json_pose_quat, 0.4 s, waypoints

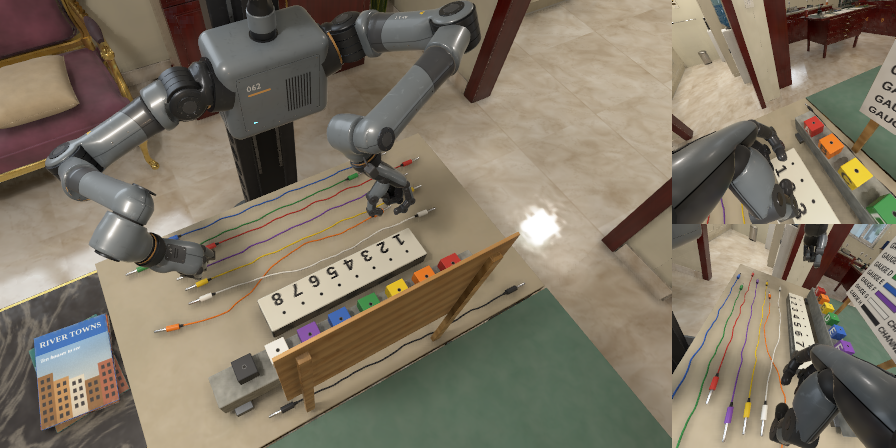R 418 -362 1012, -23 -12 -97, 41 89 -20, 13, tips 17 26 108, 26 66 108, 6 44 74, -13 40 67. L 530 74 1068, 38 -25 -89, -10 -97 23, 13, tips 17 -26 108, 26 -66 108, 6 -44 75, -13 -40 67. Base. Camera 931 -297 1896, -44 26 -86, 47 88 3
{"right": {"position": [0.418, -0.362, 1.012], "rotation": [0.099, -0.222, -0.966, 0.083], "gripper": 0.013, "thumb": [0.017, 0.026, 0.108], "index": [0.026, 0.066, 0.108], "middle": [0.006, 0.044, 0.074], "ring": [-0.013, 0.040, 0.067]}, "left": {"position": [0.530, 0.074, 1.068], "rotation": [0.122, 0.972, -0.029, 0.198], "gripper": 0.013, "thumb": [0.017, -0.026, 0.108], "index": [0.026, -0.066, 0.108], "middle": [0.006, -0.044, 0.075], "ring": [-0.013, -0.040, 0.067]}, "base": [0.000, 0.000, 0.000]}

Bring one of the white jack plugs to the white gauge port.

{"right": {"position": [0.421, -0.353, 0.984], "rotation": [0.122, -0.070, -0.985, 0.098], "index": [0.026, 0.067, 0.108], "middle": [0.006, 0.044, 0.075]}, "left": {"position": [0.512, 0.116, 1.030], "rotation": [0.115, 0.959, 0.192, 0.172], "index": [0.026, -0.067, 0.108]}}
